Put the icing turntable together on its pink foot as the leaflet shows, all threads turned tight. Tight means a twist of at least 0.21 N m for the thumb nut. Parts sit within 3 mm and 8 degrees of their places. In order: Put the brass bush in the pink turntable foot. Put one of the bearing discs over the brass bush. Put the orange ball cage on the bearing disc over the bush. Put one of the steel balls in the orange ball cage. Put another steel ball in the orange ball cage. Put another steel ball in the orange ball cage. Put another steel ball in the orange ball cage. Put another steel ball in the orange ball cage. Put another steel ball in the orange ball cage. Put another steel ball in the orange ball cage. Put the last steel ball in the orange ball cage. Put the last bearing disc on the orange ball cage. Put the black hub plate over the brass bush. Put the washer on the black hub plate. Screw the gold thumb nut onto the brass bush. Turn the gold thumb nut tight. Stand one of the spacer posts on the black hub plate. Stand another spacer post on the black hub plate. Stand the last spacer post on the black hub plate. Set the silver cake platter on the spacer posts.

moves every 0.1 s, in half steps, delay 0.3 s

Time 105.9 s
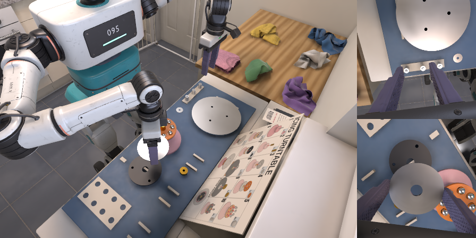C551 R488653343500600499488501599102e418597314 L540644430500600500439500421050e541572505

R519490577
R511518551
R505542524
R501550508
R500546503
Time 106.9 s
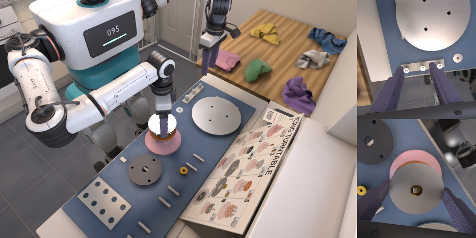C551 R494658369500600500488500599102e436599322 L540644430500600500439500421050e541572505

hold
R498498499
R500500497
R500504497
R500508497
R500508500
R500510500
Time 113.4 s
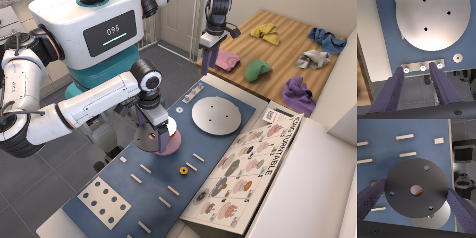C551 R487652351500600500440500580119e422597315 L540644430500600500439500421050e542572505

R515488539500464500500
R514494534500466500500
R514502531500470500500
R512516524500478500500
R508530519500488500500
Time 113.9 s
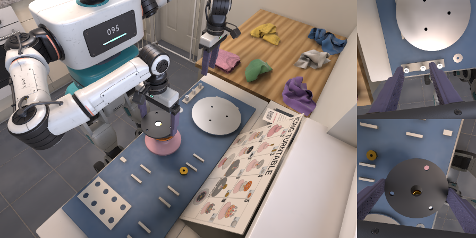C551 R491648362500600500417500556119e431595320 L540644430500600500439500421050e542572505

R504540511
R502540504501498498500
R502526501
R500514500
hold
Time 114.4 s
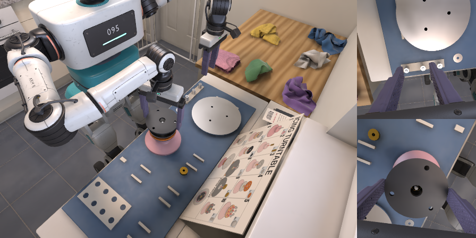C551 R494654368500600499409500540119e436598322 L540644430500600500439500421050e542572505

hold
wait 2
R500500500
R500504500
R500508500
R500508500
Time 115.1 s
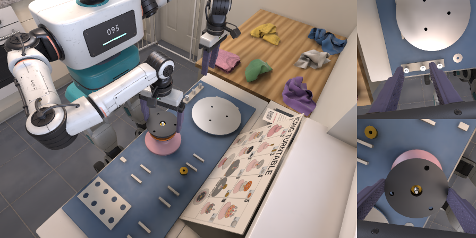C551 R494658368501600500408500540119e435600322 L540644430500600500439500421050e542572505

R500506500
R500508500
R500508500
R499506502
hold
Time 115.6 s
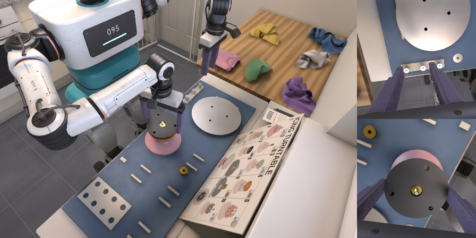C551 R494660368501600500408501540119e435601322 L540644430500600500439500421050e542572505

hold
hold
R500502500500500500510
hold
hold
hold
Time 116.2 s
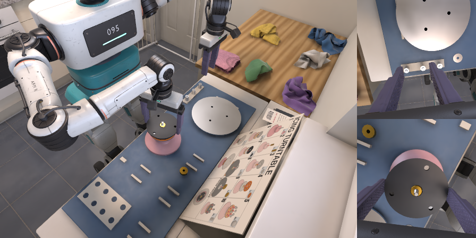C551 R494661368500600500408500540119e435602322 L540644430500600500439500421050e542572505

hold
hold
R498482496e497484498 L489508491
R496454492 L470524477
R488442470500500500460 L451540465
R473454436500500500460 L437550454
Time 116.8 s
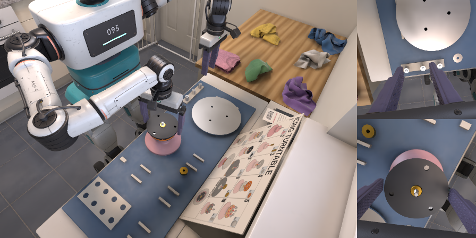C551 R494661368500600500408500540128e435602322 L540644430500600500439500421050e542572505

R463472411500500500460 L431554449
R458484400 L429556448e507496415
R458488400499500502460 L432558448e504498410
R458488400499500502460 L434558452e502506408
R458488400499500502460 L448554463e502510426
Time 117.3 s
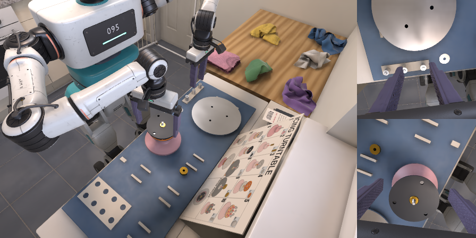C551 R489650356501600500408501540125e425596317 L527655420501600501439501421050e545570491

R458492400 L469548478e501516450
R458490400 L486534489e503514477
R457490402
R457490402 L500502500499502502500
R460490404
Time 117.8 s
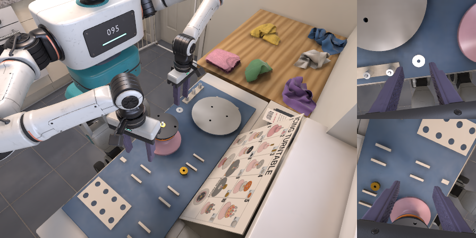C551 R477647328500600500408500540054e406596311 L512670410501600501439501421050e545571469

R466490416 L500500500
R473492437
R483496459
R493500482
hold
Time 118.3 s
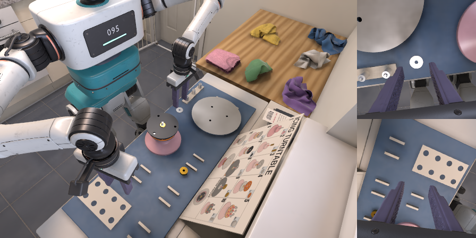C551 R466644302500600500408500540048e394596310 L511672409500600500438500421050e546572468

R500500500
hold
L500514500
L503540500
L503554500
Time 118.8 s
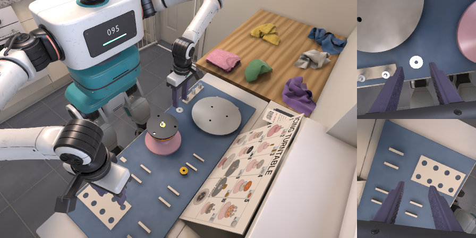C551 R464644297500600500408500540048e393596310 L511672409500600500438500421050e546572468

L500554500
L500540500
L500522500
hold
hold
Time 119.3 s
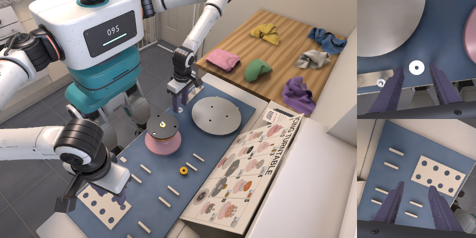C551 R464644297500600500408500540048e393596310 L512681409500600500438500421050e547578465

L500502500500500500470
hold
hold
hold
L500502500
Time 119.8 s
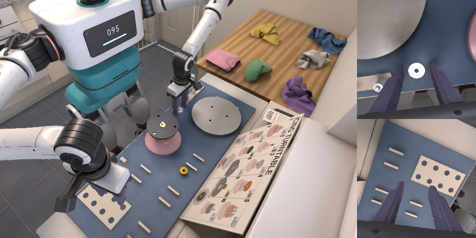C551 R464644297500600500408500540048e393596310 L512684409500600500438500421049e547579464

hold
L500496500
L498472499e495478504
L496442492
L491418478
L486412466
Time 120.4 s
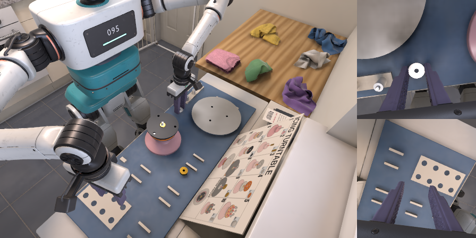C551 R464644297500600500408500540048e393596310 L512683409500600500438500421031e547579464

L478416450
L472426435e471464450
L468440423e467470437
L466452416e465482430
L463458414e462490428
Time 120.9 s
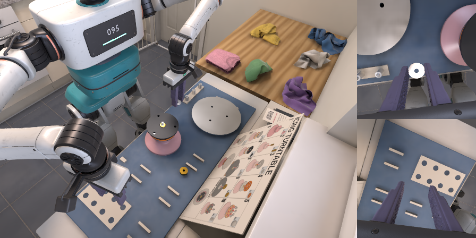C551 R464644297500600500408500540048e393595310 L508662400500600500438500421031e543569462

L463462414e458494427
L465472418e458498433
L468486427
L479512451
L491530476
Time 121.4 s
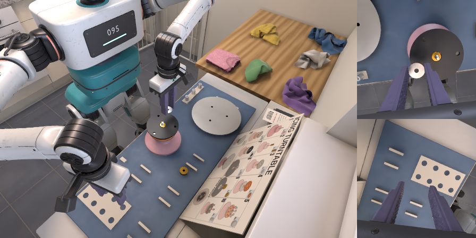C551 R464644297500600500408500540048e393596310 L498649377500600501438501421031e533564443

L499526492
L501514498
hold
hold
hold
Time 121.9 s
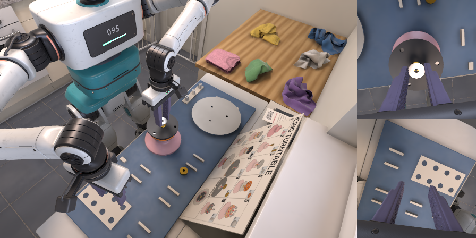C551 R464644297500600500408500540048e393596310 L494653368500600500438500421031e527567433

hold
L500502500
L500506500
L499508502
L499510502
L500510500
L500512500
L500512500
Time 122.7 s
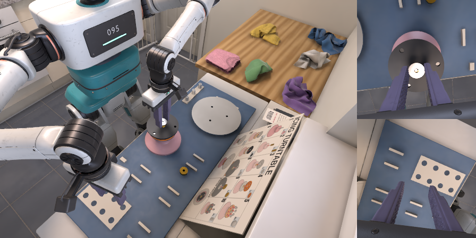C551 R464644297500600500408500540048e393596310 L494654368500600500438500421031e528568433

L500510500
L500510500
L500508500
hold
hold
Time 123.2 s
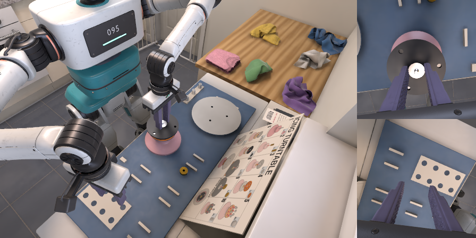C551 R464644297500600500408500540048e393596310 L494657368500600500438500421031e528569432

hold
L500500500500500500513
hold
hold
hold
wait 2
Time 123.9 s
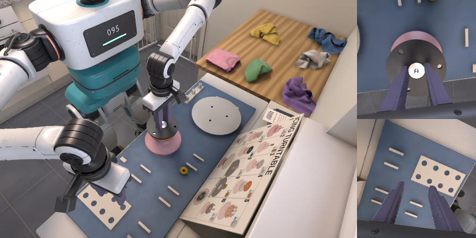C551 R464644297500600500408500540048e393596310 L494658368500600500438500421034e528570432

R513506510 L502482501
R535516524 L504452505
R555526540e542500502 L517436523500498500492
R569532551 L539440550e525464562
R577534557 L555458573e538472582
R579536558 L562482583e545486592
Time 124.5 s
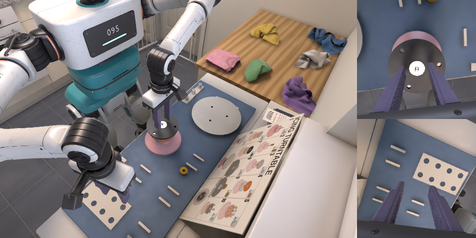C551 R468645299500600500408500540048e396596310 L494653368500600500438500421044e528568433

R580536556 L565496590e544498597
R580538556 L566500591e539506600
R579538558 L567500590e530510602
R580536556 L567500590e524514604
R577536554 L566500591e518518605
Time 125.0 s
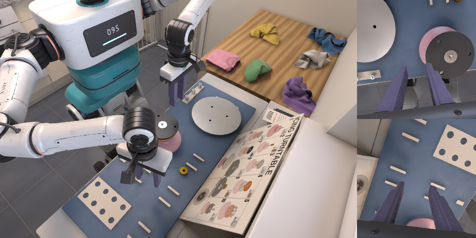C551 R488655314499600500408499540048e414598313 L509644388500600499439499421036e538562456

R573538553 L566500591e511524604
R558540542 L566500588e503528601
R536542525 L565500586e496532598
R517530511 L556500575e492530582
R506514505 L543498558e492526560
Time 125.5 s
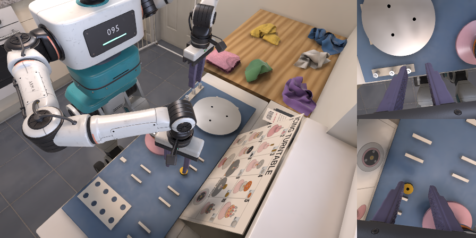C551 R509665330499600500408499540048e435602322 L527644412500600499439499421036e544567485

L528500536e494514534
L512500514
hold
hold
L500500500
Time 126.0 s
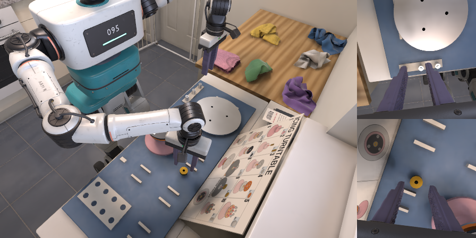C551 R514672333500600500408500540048e440605326 L540644430500600499439499421036e542575505

R500512497
R500536497
R500552497
R500550500
R502536501
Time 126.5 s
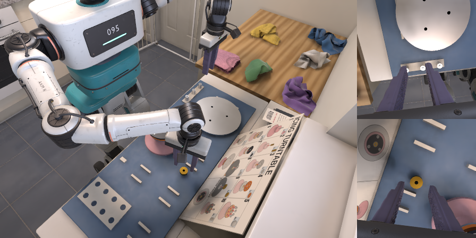C551 R514672333500600500408500540048e440605325 L540644430500600500439500421036e542574505

R500520500
R500508500
hold
hold
R500500500500500500470
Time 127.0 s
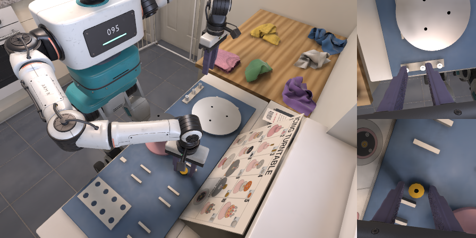C551 R514683333500600500408500540048e440610326 L540644430500600500439500421036e542574505

hold
hold
hold
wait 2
R500494500
R499470502
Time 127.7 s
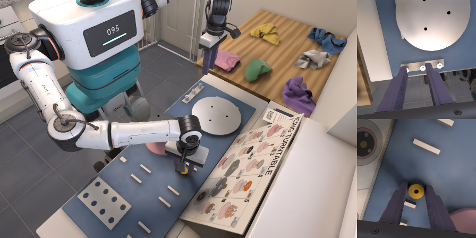C551 R514683333500600500408500540029e440611326 L540644430500600500439500421036e542574505

R497440508
R490418520
R484412528500498500500
R481426531502486501500
R480446533502472501500
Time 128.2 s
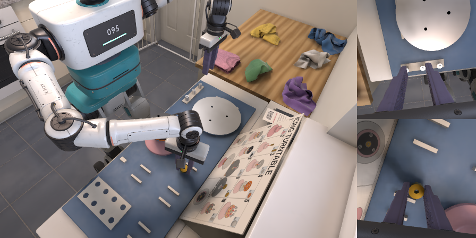C551 R514677334500600500408500540029e439608325 L540644430500600500439500421036e542574505

R479458537502466501500
R476462542502464501500
R473466548500464500500
R471470551500464500500
R470470552500464503500
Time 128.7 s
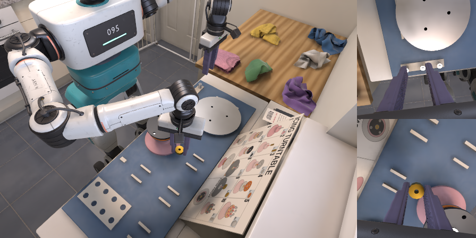C551 R509659342500600500403500523029e437599323 L540644430500600500439500421036e542574505

R469472554500464503500
R467472556502464501500
R470474552500466500500e502482501
R474486543500468500500e497472500
R480500535502472501500
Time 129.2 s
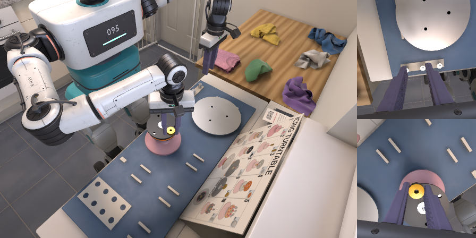C551 R501650356500600500401500489029e435596322 L540644430500600500439500421036e542574505

R486518525502484501500
R491530515
R495528506
R500514503
hold
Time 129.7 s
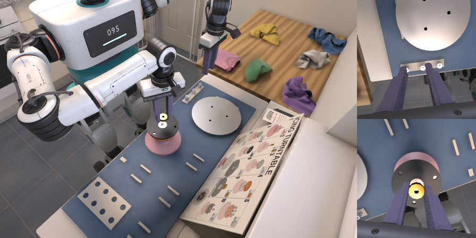C551 R495648367500600500407500463029e435592322 L540644430500600500439500421036e542575505

hold
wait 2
R500502500
R500504500
R498508499
R498508499
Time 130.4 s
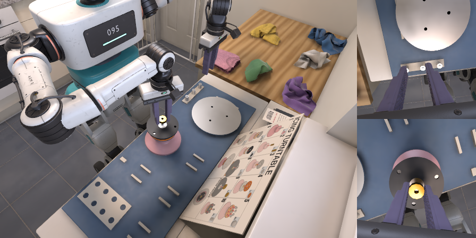C551 R494652368500600500407500463029e435595322 L540644430500600500439500421036e542575505

R500508500
R500510500
R500510500
R500508500
R500508500
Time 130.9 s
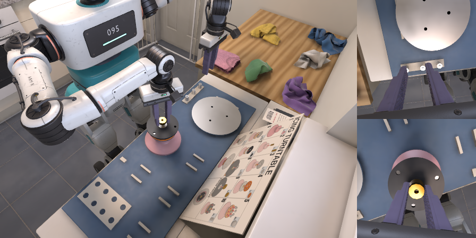C551 R494655368500600500407500463029e435595322 L540644430500600500439500421036e542575505

R500506500
R500506500
R500500500
hold
hold
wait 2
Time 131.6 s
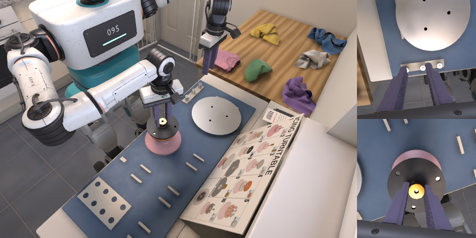C551 R494656368500600500407500463029e435596322 L540644430500600500439500421036e542575505

hold
R499502502
R499502502500508500500
R499502502500542500500
R499502502500580500500
R499502502502598501500
R499502502502602501500
R499502502500602500500
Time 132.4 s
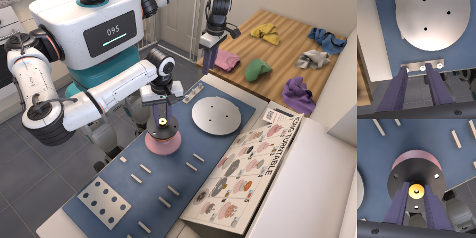C551 R494656368500600500401500484029e435596322 L540644430500600500439500421036e542575505

R500502500500602500500
R500502500500602500500
R500502500500602500500
R500502500500600500500
R500502500500600500500
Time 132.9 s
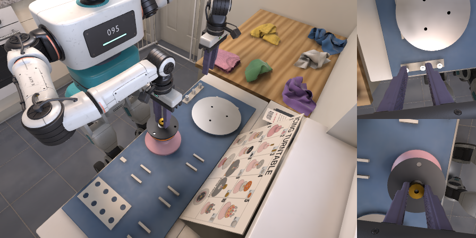C551 R494656368500600500430500572029e435596322 L540644430500600500439500421036e542575505

R500502500500602500500
R500502500500602500500
R500502500500602500500
R500502500500602500500e500492500
R500502500500602500500
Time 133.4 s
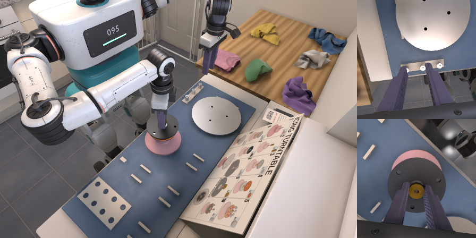C551 R494656368500600500518500598029e435596322 L540644430500600500439500421036e542575505

R500502500500602500500
R500502500500602500500
R500502500500602500500
R500502500500602500500
R500502500500594500500
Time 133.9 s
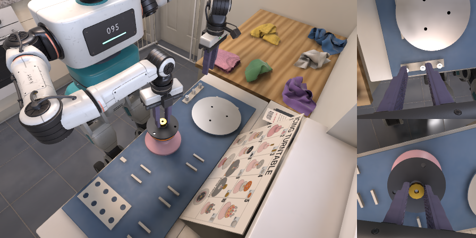C551 R494656368500600500591500541029e435594322 L540644430500600500439500421036e543574505

R500502500500558500500
R500502500500520500500
hold
R500502500500500500500
hold
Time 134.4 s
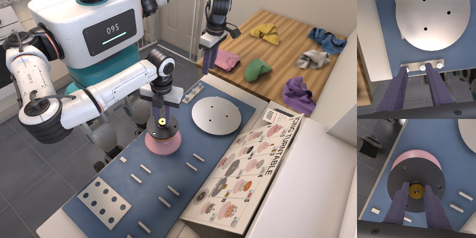C551 R494656368500600500595500469029e435594322 L540644430500600500439500421036e543574505

R500502500500500500510
hold
hold
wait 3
R500498500500492500500
R500500500500452500500
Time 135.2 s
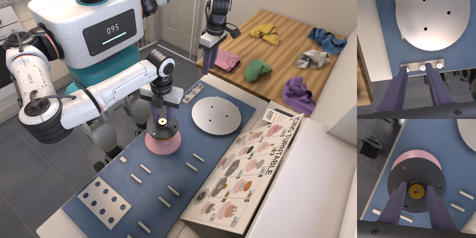C551 R494656368500600500595500468039e435594322 L540644430500600500439500421036e543574505

R500500500500412500500
R500500500500394500500
R500500500500390500500
R500500500500390500500
R500500500500390500500
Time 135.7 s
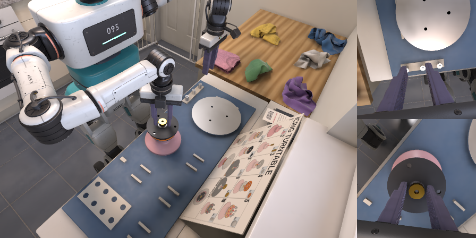C551 R494656368500600500600500502039e435594322 L540644430500600500439500421036e543574505

R500500500500390500500
R500500500501390498500
R500500500501390498500
R500500500500390500500
R500500500500390500500
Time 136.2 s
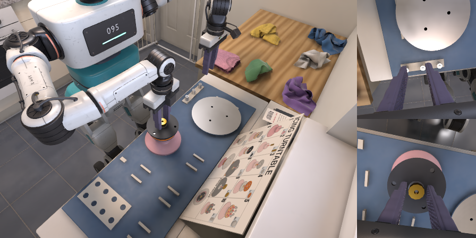C551 R494656368499600500549500587039e435595322 L540644430500600500439500421036e543574505

R500500500500390500500
R498500499500390500500
R500500500500390500500
R500500500500390500500
R500500500500390500500
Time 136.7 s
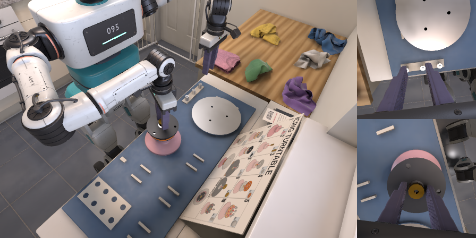C551 R494656368500600500450500586039e435596322 L540644430500600500439500421036e543574505

R500500500500390500500
R500500500500390500500
R500500500500390500500
R500500500500390500500e501496498
R500500500500390500500
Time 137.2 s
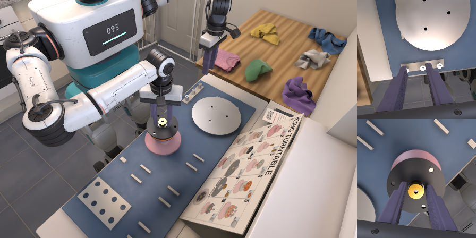C551 R494656368500600500400500501039e435597322 L540644430500600500439500421036e543574505

R500500500500398500500
R500500500500436500500
R501500498500476500500
hold
R500500500500502500483
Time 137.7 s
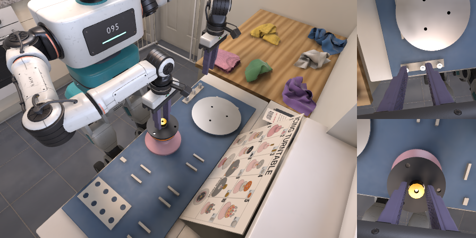C551 R494656368500600500447500415039e435597322 L540644430500600500439500421036e543573505

hold
hold
hold
hold
hold
